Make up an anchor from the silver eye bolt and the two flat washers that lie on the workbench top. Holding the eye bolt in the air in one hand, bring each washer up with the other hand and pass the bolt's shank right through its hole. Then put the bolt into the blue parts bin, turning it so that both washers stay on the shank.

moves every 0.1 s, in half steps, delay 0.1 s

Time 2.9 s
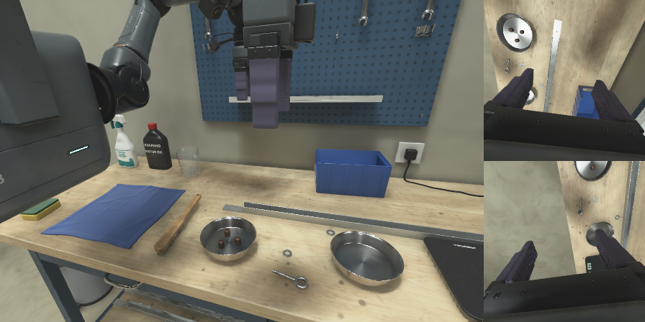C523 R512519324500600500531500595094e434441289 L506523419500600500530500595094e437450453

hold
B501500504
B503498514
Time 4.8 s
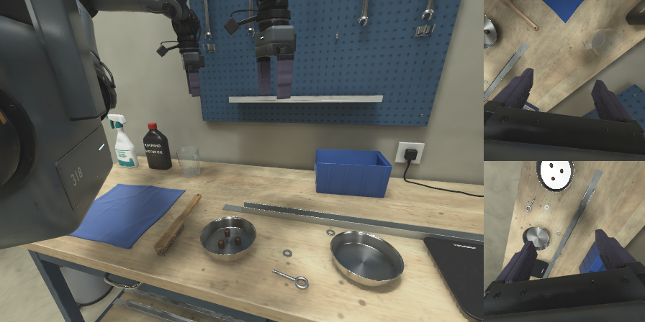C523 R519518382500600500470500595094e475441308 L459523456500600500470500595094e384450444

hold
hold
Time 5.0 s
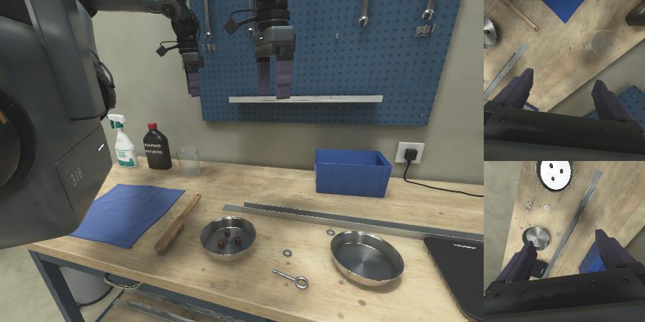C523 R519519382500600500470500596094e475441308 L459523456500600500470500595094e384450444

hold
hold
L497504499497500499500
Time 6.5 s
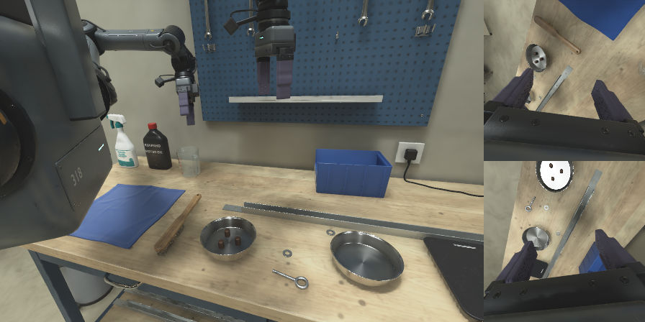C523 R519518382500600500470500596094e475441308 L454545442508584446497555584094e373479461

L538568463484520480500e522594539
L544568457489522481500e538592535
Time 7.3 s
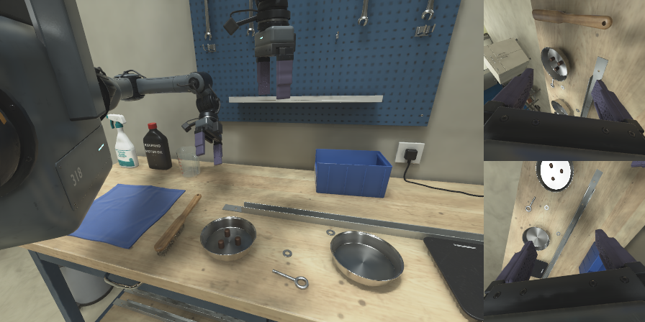C523 R519518382500600500470500596094e475441308 L474573419504573431544560566094e397516475

L545542435519538483500e609514497
L539538444524538483500e605496490
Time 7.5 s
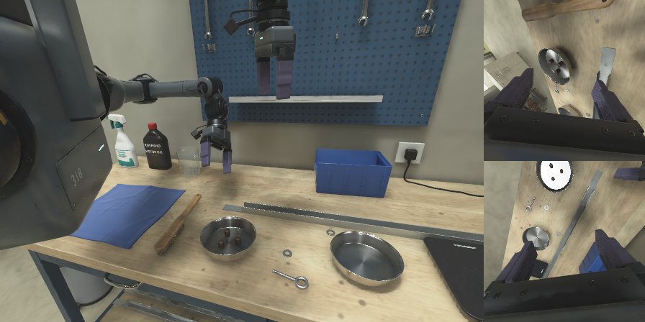C523 R519518382500600500470500596094e475441308 L480578411499576435557554562094e409520476

L537534455526538484500e598486482
L532530465528538484500e596478478
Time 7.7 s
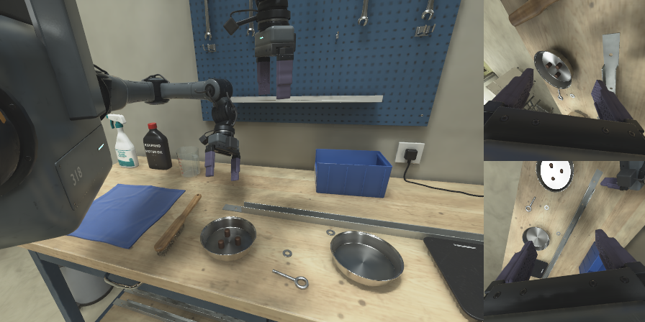C523 R519519382500600500470500596094e475441308 L485583404495582443569544557094e421519474

L530528477530536483500e589470477
L529524487531534485500e581462471
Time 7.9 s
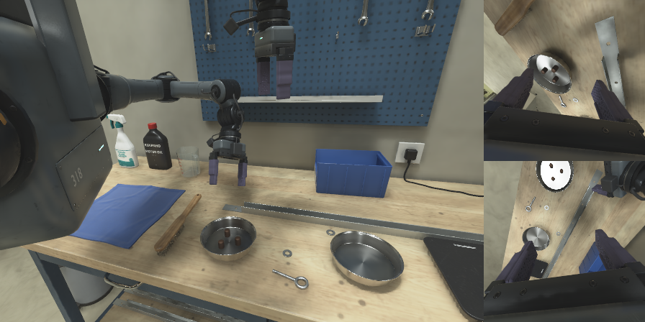C523 R519518382500600500470500596094e475441308 L488586400492588453580534550094e432517472

L527518497529532487500e572456470
L525512506529528487500e561456468
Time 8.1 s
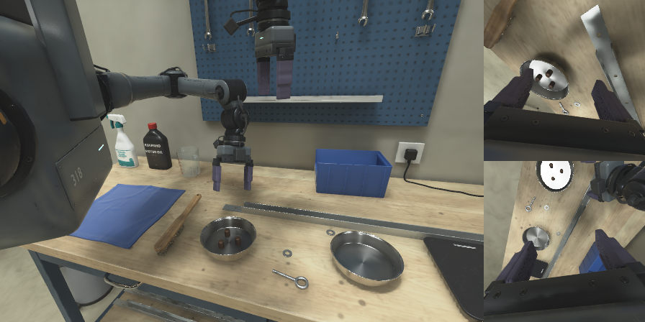C523 R519519382500600500470500596094e475441308 L492589399492593465588523542094e441513469

L524510513529524487500e549456472
L520508514526522489500e542460470
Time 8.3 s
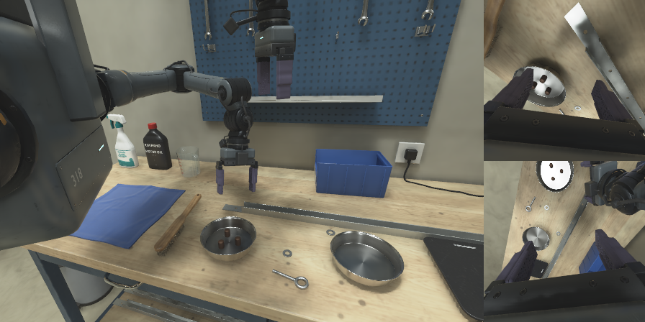C523 R519518382500600500470500596094e475442308 L495591399493597477593515534094e448508465

L520502514522518490500e532462476
L518500515519514493500e525468481
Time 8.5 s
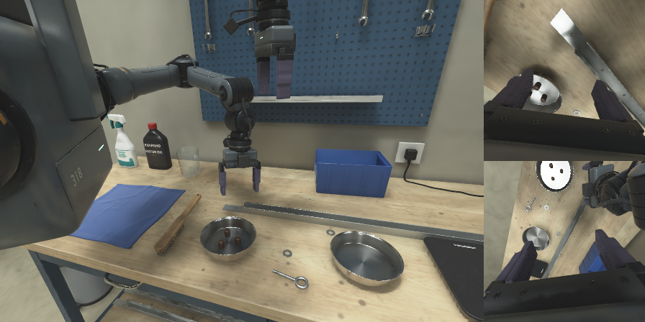C523 R519518382500600500470500596094e475441308 L497592401496599487596508527094e453503462

L514500514515512495500e519476483
L508500510511508496500e514486486
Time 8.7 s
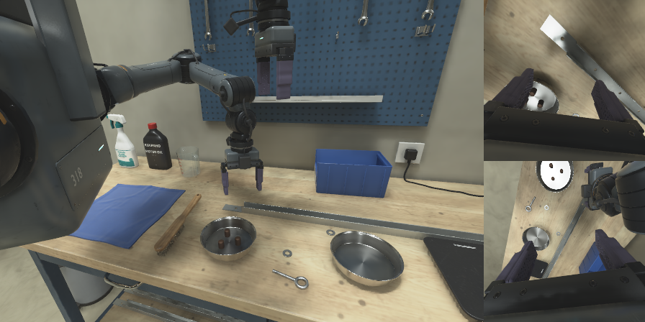C523 R519519382500600500470500596094e475441308 L499592403498600495598503522094e456500460

L504500505506504498500e505492496
hold
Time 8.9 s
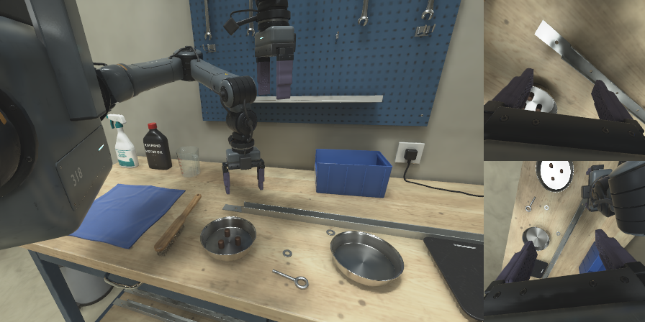C523 R519519382500600500470500596094e475441308 L500592404500600499598500518094e457498458

hold
hold
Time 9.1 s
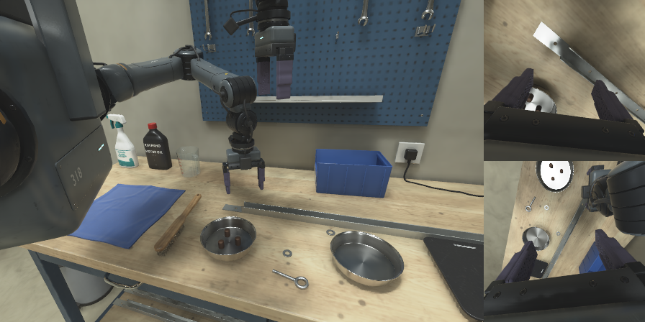C523 R519519382500600500470500596094e475441308 L500592404500600500598500518094e458498458

R502502499
R508514497503504501500
R518532491505512502500
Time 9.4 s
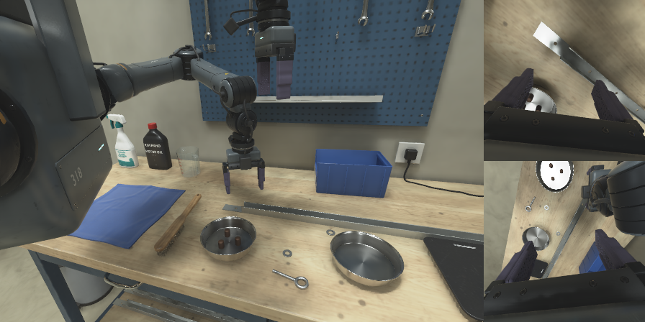C523 R519519382500600500470500596094e476441308 L500592404500600500598500518094e458498458

R528552484506520504500
R534574475506526504500e565524475
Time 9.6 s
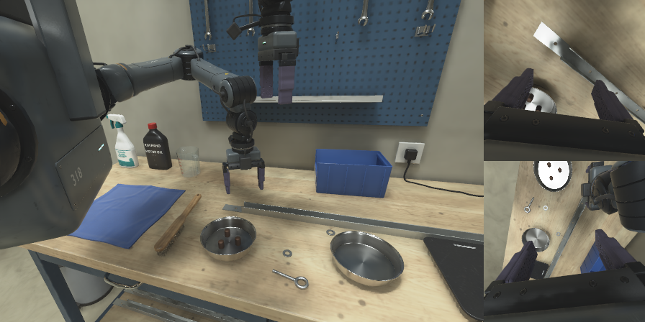C523 R521522381499600502475498597094e479442307 L500592404500600500598500518094e458498458

R539594465506532504500e579536465
R539610454506538504500e587546458
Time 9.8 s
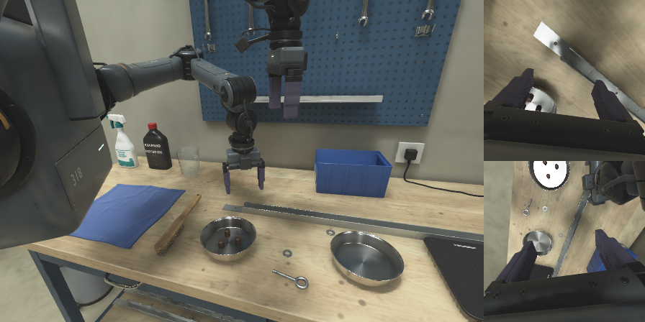C523 R525530379498600504484495599094e486445304 L500592404500600500598500518094e458498458

R535622443503540503500e590556453
R527630433501542502500e588566449
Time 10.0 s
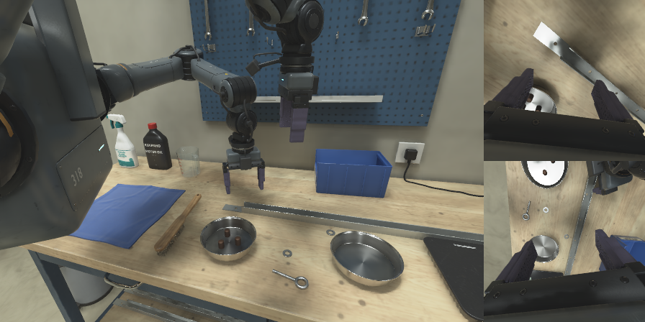C523 R529542374496600507499493600094e495450300 L500592404500600500598500518094e458498458

R520632425498542501500e582574445
R509628418496538499500e574578444
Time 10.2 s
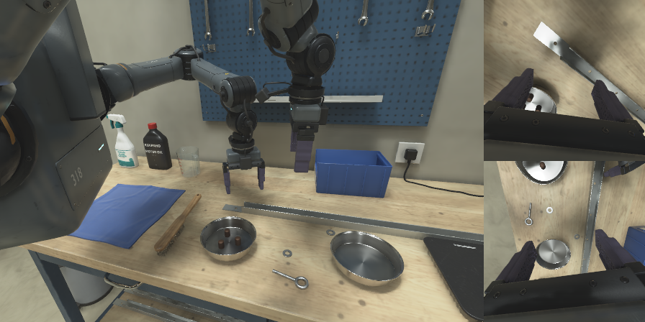C523 R533557366497600508515493599094e505457294 L500592404500600500598500518094e458498458

R500620415494534500500e563580446
R491606420491530499500e550576450
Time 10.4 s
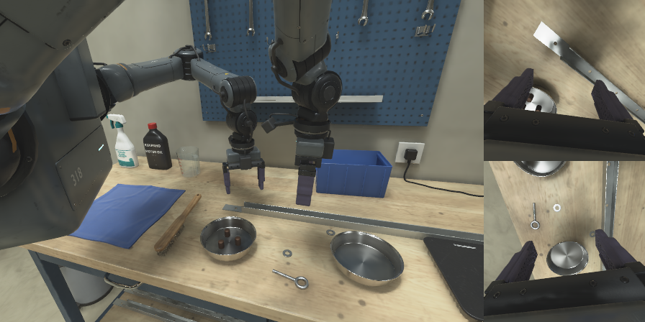C523 R534572357498600507530494595094e514466288 L500592404500600500598500518094e458498458

R485588429493524498500e538568457
R485568440493518498500e527556463
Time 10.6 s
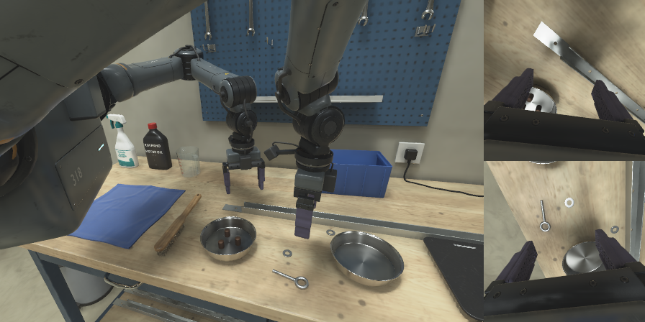C523 R533584348498600504541497591094e520475282 L500592404500600500598500518094e458498458

R488548455495514498500e518542472
R493528475497508499500e509524484
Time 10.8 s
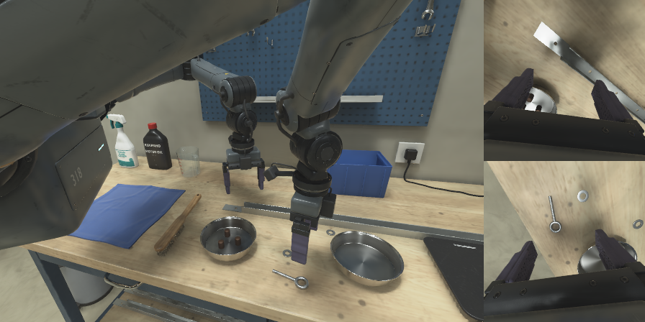C523 R531592341499600502548499588094e523482278 L500592404500600500598500518094e458498458

R499510490e504510494
R499502496
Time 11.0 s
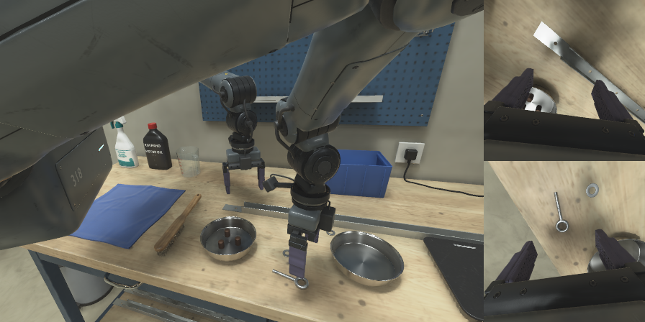C523 R531595338500600501551500586094e524485276 L500592404500600500598500518094e458498458

hold
R500500500 L500500500
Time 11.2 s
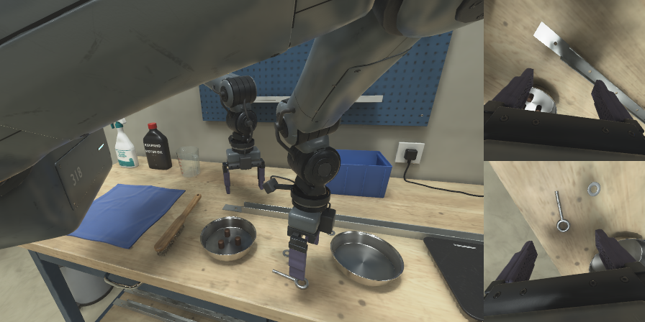C523 R531596338500600501551500586094e525485275 L500592404500600500598500518094e458498458

R501500502500500500460
R500512500497500499460
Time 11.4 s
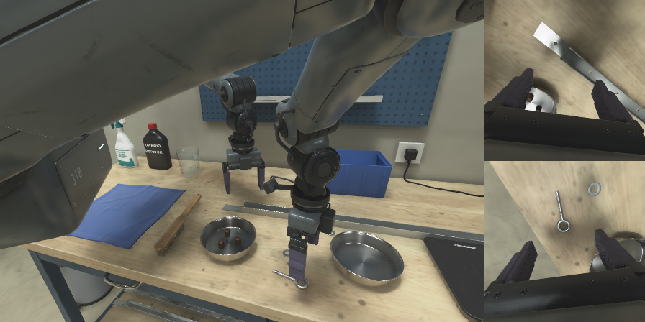C523 R531596337500600500551500586094e525485275 L500592404500600500598500518094e458498458

R500528500497500499460
R498542501
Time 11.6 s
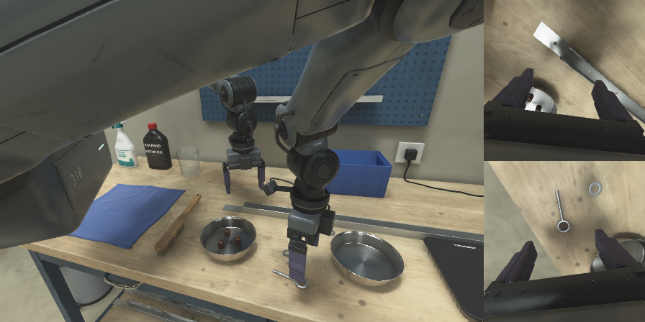C523 R531598337500600499551500586094e525485276 L500592404500600500598500518094e458498458

R498550501
R499546498500500500465
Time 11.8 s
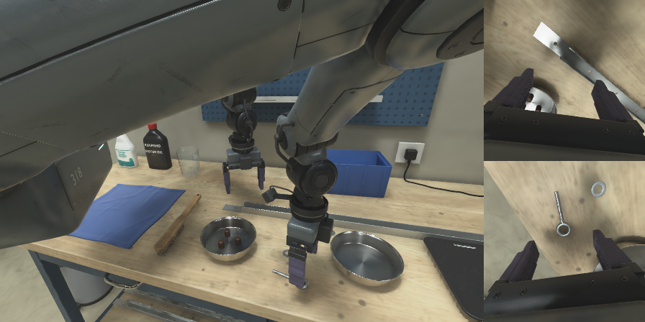C523 R530603338500600499551501586080e526488278 L500592404500600500598500518094e458498458

R499532498
R500516500
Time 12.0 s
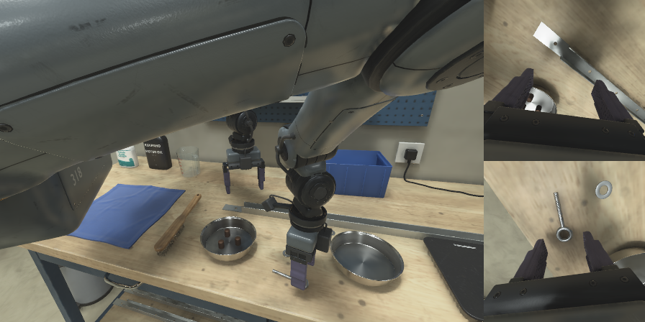C523 R530608337500600499551501586054e526492279 L500592404500600500598500518094e458498458

hold
hold
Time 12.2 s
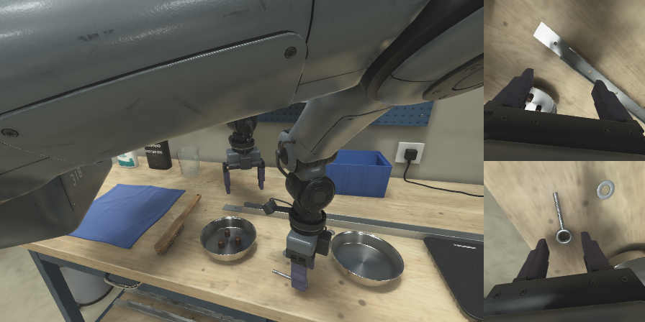C523 R530609337500600499551501586053e527493279 L500592404500600500598500518094e458498458

R500500500
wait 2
R500516500502500499500
R501530502
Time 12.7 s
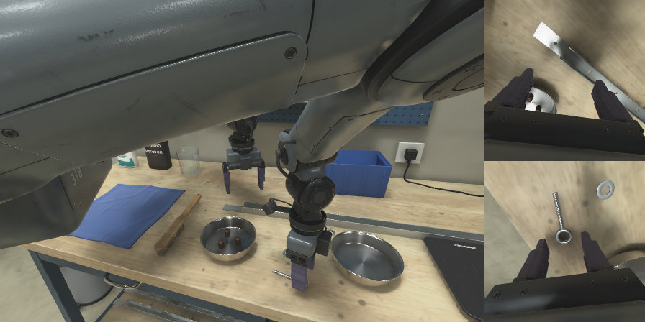C523 R530609337500600499551501586053e527493279 L500592404500600500598500518094e458498458

R500528500
R500520500
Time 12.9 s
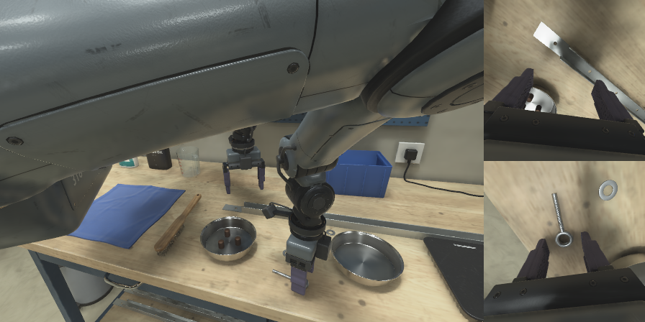C523 R530612337500600500551500586053e527496280 L500592404500600500598500518094e458498458

R500510500
hold
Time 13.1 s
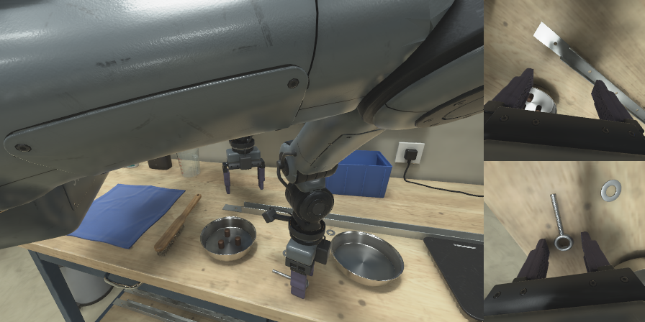C523 R530615337500600500551500586053e527497280 L500592404500600500598500518094e458498458

hold
R500502500500500500460
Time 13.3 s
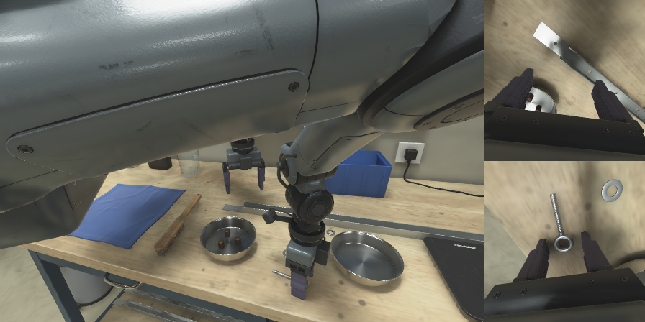C523 R530615337500600500551500586053e527498280 L500592404500600500598500518094e458498458

R500500500500500500460
R500500500500500500460
hold
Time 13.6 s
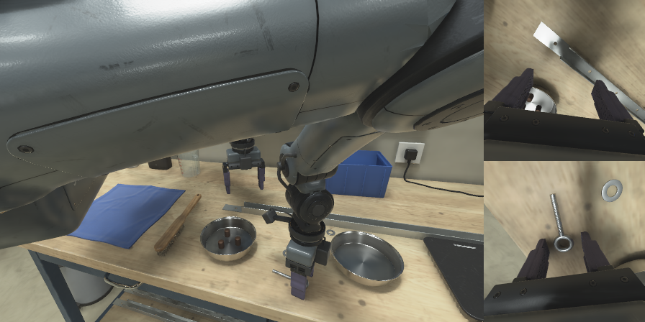C523 R530615337500600500551500586049e527498280 L500592404500600500598500518094e458498458

R500502500500500500460
hold
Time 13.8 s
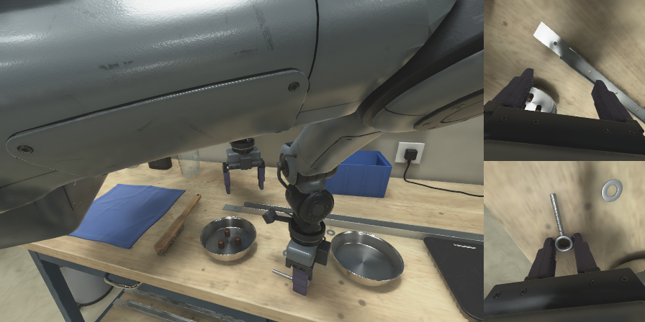C523 R530615337500600500551500586031e527498280 L500592404500600500598500518094e458498458

hold
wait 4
R500480500503502503500 L505502490500506500460
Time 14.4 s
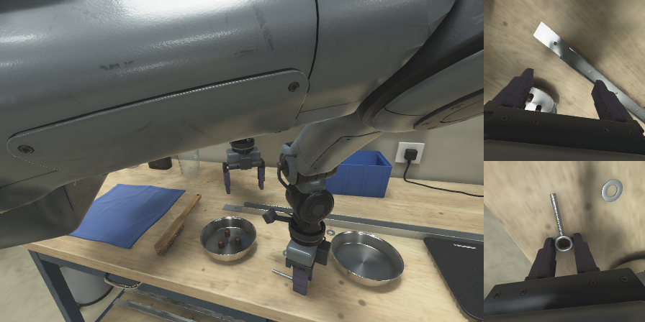C523 R530615337500600500551500586031e527498280 L500592404500600500598500518094e458498458

R500456500507506508500 L510504481500510500460e520486480
R506438498512510515500 L518506468500516500460e530478470
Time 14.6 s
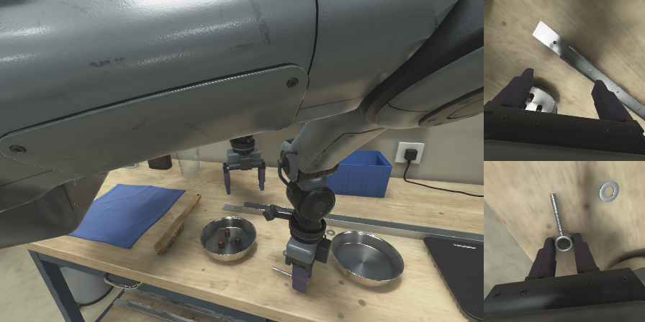C523 R530612338499600502552499585031e527497279 L501592403500600500599500515094e458498457

R509432501516514522500 L525508462500520500500e538488463
R515444499519516525500 L527510456500524500500e541496460
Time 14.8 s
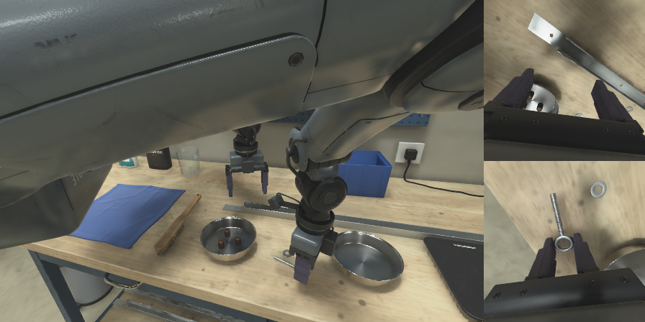C523 R531604338492599507556499583031e527494273 L503593399500600500600500508086e462495454

R519462500521516524500 L527512452500526500461
R519480500521518524500 L529512449499528498500
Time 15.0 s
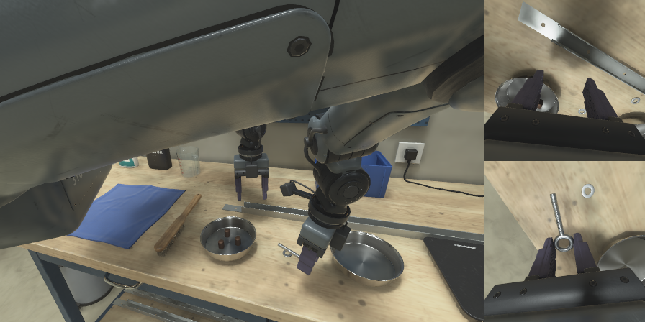C523 R533599337483597515561498579031e526492266 L506594394500600500600500498057e466495450

R520486501523518522500 L531512449499528498500
R524488502524518521500 L531514449500528500500
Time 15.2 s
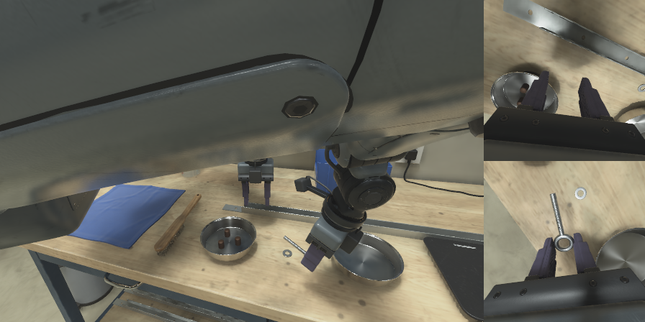C523 R535597338476594525567498574031e526494260 L510595388500600500599500488042e471495445

R523488500524518521500 L530512447500528500500
R522488501526518518500 L531512449500526500500
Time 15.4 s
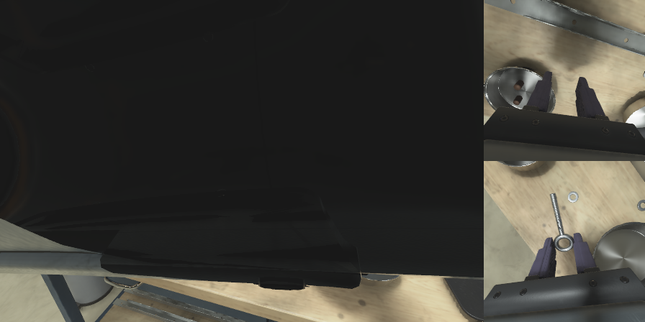C523 R538595338471589535572497569031e526498254 L513597382500600500597500477040e475496439

R522490501527518516500 L529512449500526500500
R522490501529518515500 L529512449499528498500e528502448
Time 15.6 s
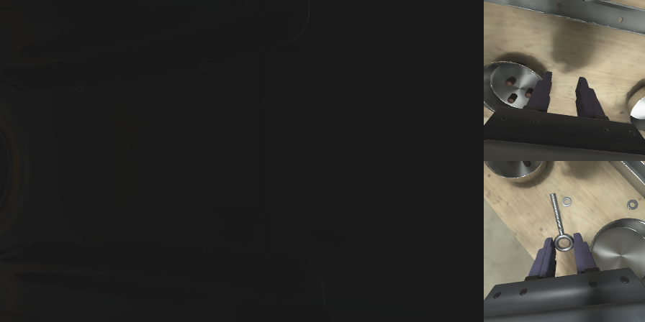C523 R540594338468583546577495563031e525501249 L517598377500600500594500467040e479497434

R522488501529520515500 L531512449499528498500e525500446
R522488501528520513500 L531516449500528500500e525506444
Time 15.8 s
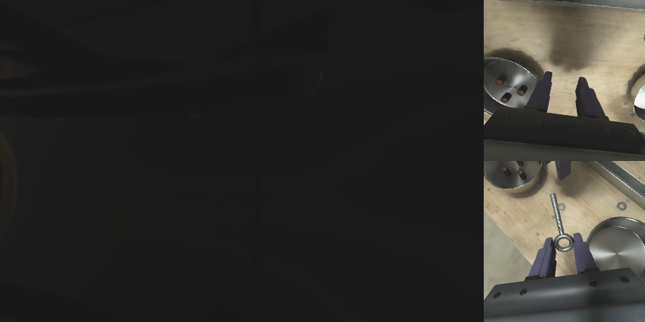C523 R542593338466575557582493557031e523506243 L520600371500600500590500457040e483498428

R523488498530518513500 L527520452500526500500e524520447
R521488499529518511500 L522528460500522500500e518528462
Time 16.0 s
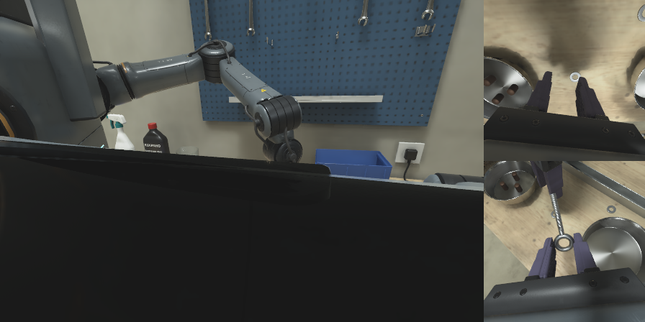C523 R545591338468567567586492550031e521510238 L523602365500600500585500447040e486498421

R518490502527516510500 L516536473500516500500e514526467
R513492502519512506500 L508534487
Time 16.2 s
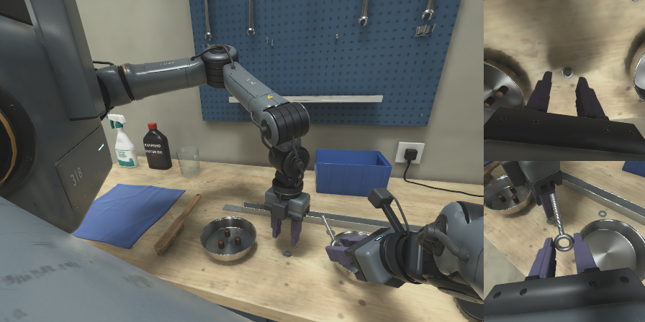C523 R547590338470558576590490543031e519514234 L525605361500600500581500441040e488501416

R509494501512508504500 L504524494499502498500
R504498501 L502512499
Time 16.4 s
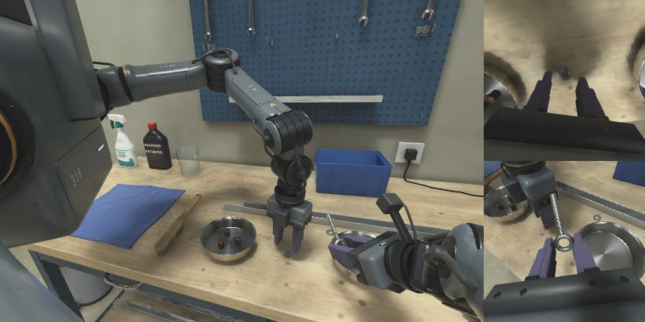C523 R548589338472552580592490539031e518518231 L526609360500600500579500439040e489504413

hold
hold
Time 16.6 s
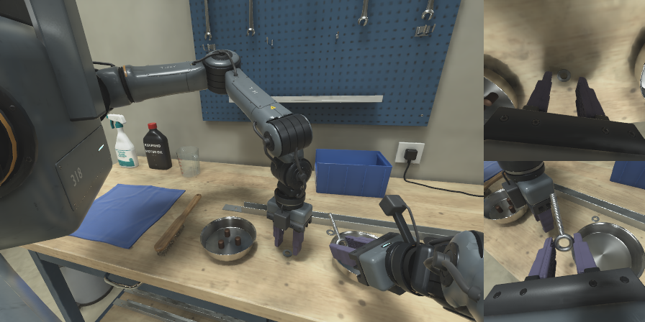C523 R549589338472551581592490538031e517519230 L526609360500600500579500439040e489505413

hold
L501514502
L501528502
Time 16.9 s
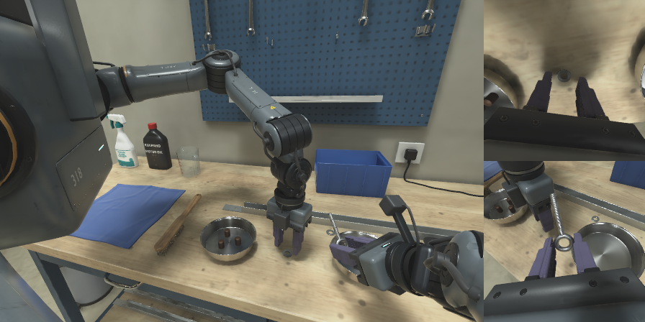C523 R549589338472551581592490538031e517519230 L526609360500600500579500439040e489505413

L500528500
L500518500
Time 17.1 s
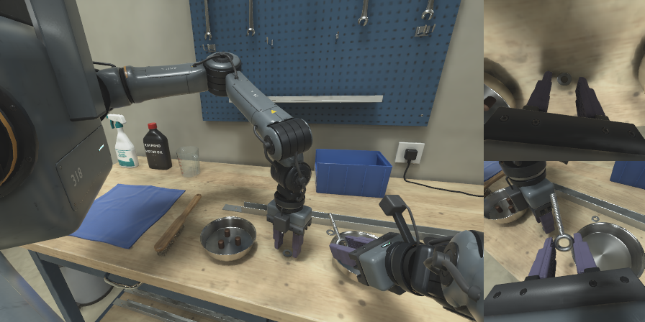C523 R549589338472551581592490538031e517519230 L526613360500600500579500439040e489507413

L500510500
hold
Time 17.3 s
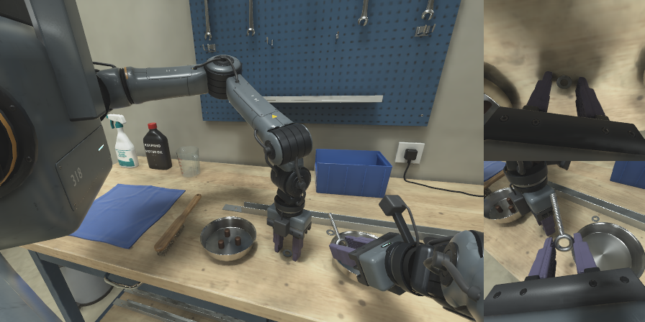C523 R549589338472551581592490538031e517519230 L526615360500600500579500439040e489508413

L500504500500500500460
hold
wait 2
